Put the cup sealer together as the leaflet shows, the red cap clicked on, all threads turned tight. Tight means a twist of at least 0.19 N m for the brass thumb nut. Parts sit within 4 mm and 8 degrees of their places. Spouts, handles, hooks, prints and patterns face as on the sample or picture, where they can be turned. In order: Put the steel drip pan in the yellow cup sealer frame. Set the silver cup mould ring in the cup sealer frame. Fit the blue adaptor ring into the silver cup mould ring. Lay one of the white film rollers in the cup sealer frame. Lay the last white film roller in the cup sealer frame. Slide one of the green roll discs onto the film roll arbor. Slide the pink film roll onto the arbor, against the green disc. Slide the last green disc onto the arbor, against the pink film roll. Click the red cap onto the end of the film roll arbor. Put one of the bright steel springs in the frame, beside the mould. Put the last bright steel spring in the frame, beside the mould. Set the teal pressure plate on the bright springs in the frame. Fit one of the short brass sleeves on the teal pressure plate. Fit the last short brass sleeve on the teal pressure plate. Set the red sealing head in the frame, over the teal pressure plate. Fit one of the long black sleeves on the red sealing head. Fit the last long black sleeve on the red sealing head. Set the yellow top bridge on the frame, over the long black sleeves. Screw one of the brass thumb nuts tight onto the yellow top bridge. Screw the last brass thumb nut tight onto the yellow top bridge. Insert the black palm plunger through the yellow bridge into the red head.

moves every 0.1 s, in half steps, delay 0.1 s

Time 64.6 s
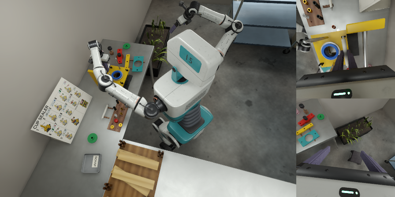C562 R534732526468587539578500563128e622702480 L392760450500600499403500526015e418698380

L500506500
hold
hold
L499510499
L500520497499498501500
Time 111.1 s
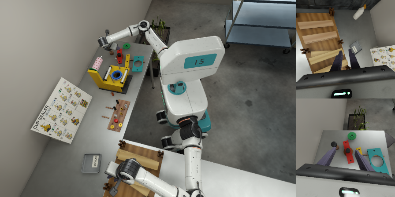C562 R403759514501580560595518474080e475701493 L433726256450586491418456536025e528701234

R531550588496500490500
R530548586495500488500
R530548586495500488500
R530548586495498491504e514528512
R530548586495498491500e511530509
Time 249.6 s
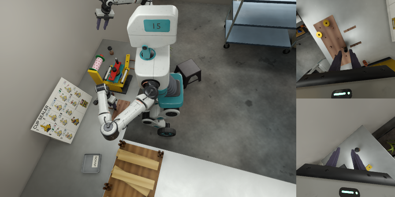C562 R381725530450587503578543545046e477692562 L406785382500600500413500550031e430706312

L500548500
L500542500
L500528500
L500514500
hold
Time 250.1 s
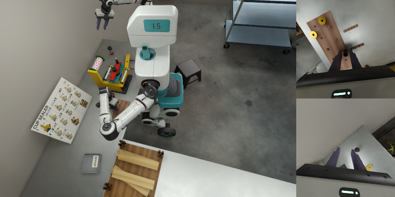C562 R381725531450587503578543545046e477692562 L406794382500600499413500550031e429710313

hold
L500500500500500500469
hold
hold
hold
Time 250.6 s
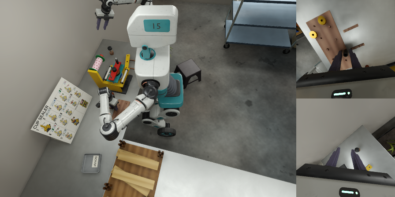C562 R381725531450587503578543545046e477692562 L406794382499600499413500550025e429710313

hold
hold
hold
hold
hold
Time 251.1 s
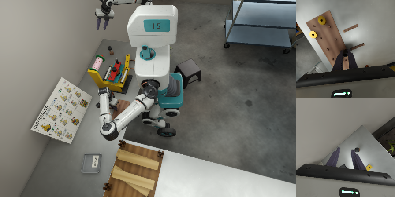C562 R381725531450587503578543545046e477692562 L406794382500600499413500550017e429710313

L500486500
L500470503
L499446514e495472510
L499426528e488460519
L499416547e477452534
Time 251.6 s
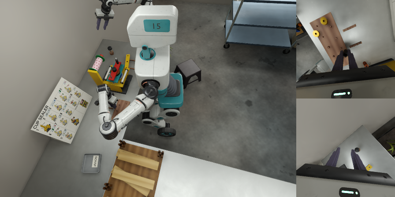C562 R381725530450587503578543545046e477692562 L405783386499600500413499549017e428705315

L500414559
L499412564
L500412565
L500414565
L500414565
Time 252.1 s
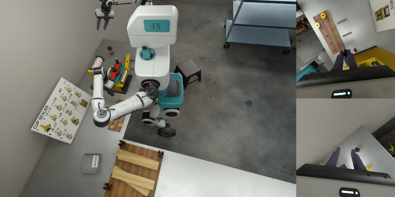C562 R381725531450587503578543545046e477692562 L406759403499600499413500549017e420692329

L500412565e487448563
L497412565e493446566
L497414565
L499416564
L500424559
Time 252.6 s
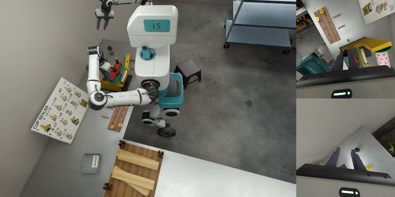C562 R381725531450587503578543545046e477692562 L405734421500600499413500550017e418678348

L499440552
L499480531
L499512511
L499518501
hold
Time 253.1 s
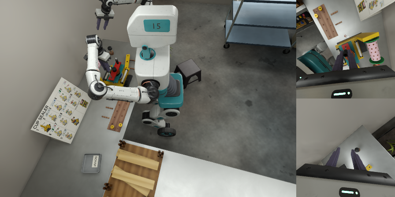C562 R381725530450587503578543545046e477692562 L405729428500600499413500550017e418675356

hold
hold
hold
hold
hold
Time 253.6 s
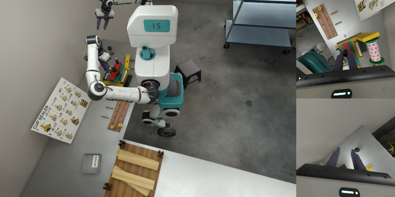C562 R381725531450587503578543545046e477692562 L405729428500600500413500550017e418676356

hold
L501508499
L503516500
L500520500
L500522500
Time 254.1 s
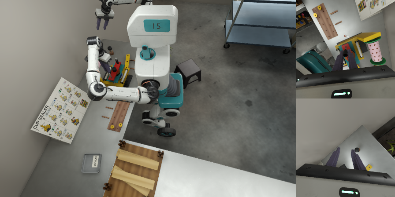C562 R381725531450587503578543545046e477692562 L406732428500600500413500550017e417676355

L500524500
L500524500
L500534500e496508496
L500546500
L500546500
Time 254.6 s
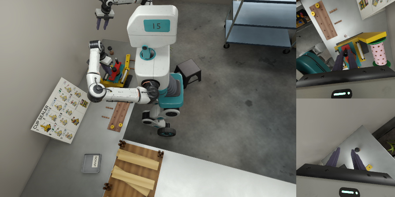C562 R381725531450587503578543545046e477692562 L406741428499600499413500550017e415680354

L500540500
L500530500
L500520500
L500510500
hold
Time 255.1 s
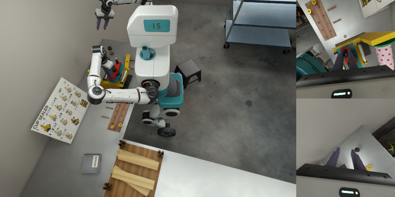C562 R381725531450587503578543545046e477692562 L406748428500600500413500549017e414683354

hold
hold
hold
hold
hold
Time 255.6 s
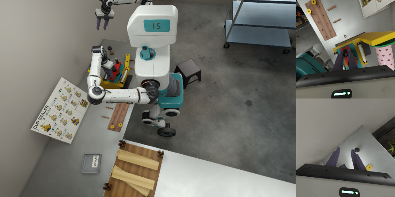C562 R381725531450587503578543545046e477692562 L406748428500600500413500550017e414683354

hold
hold
hold
hold
hold
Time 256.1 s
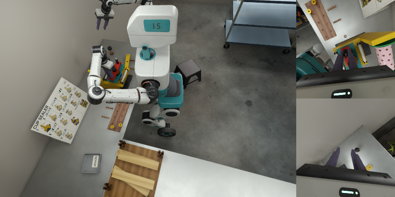C562 R381725531450587503578543545046e477692562 L406748428500600500413500550017e414683354

L500500500500502500514
hold
L500500500500500500500
hold
hold
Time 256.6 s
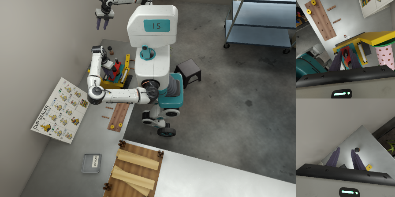C562 R381725531450587503578543545046e477692562 L406748428500600500413500550031e414683354

hold
hold
hold
hold
hold
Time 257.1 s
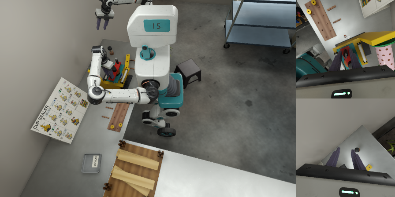C562 R381725531450587503578543545046e477692562 L406748428500600500413500550031e414683354

hold
hold
hold
R507510496497502497500 L500490500
R516522488493504493500 L499476499
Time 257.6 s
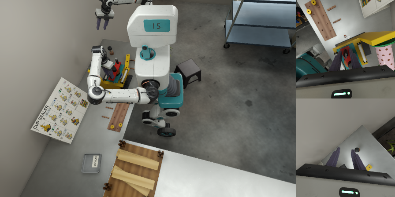C562 R381725530450587503578543545046e477692562 L406748428500600500413500550031e414683354

R531542477486508488500 L494456487500500503500
R544560471482512484500 L487446468500500506500
R554572464480512478500 L479456441501500510500
R557578459478514476500 L467474416499502514500e532494425
R559580457477514475500 L462484405501502516500
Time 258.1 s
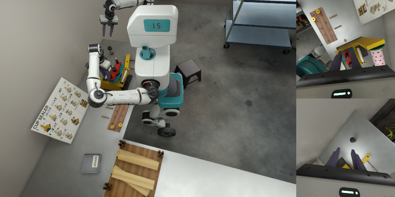C562 R394743521465594492589535529046e479698564 L401737416492600500414493551031e419680342

R559578457476514476500 L462486405499502517500
R559576457476516476500 L462488405498502515500
R559576457477516475500 L462488405498502515500
R557576459477514475500 L462486405499502517500
R557576459477514475500 L465486405499500517500e553522433
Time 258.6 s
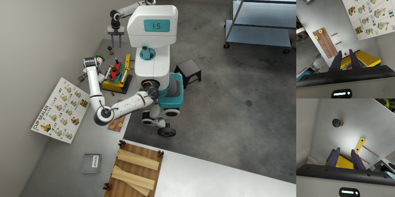C562 R409764510485595474598518509046e483709566 L390733389476597501417479552031e430686320

R557574459478514476500 L465486405498500515500
R554572459478514479503 L462486405498502515500
R543568467481512482500 L462486405501502516500
R529560479488508487500 L463486406501502516500
R513546491 L463486406499500517500
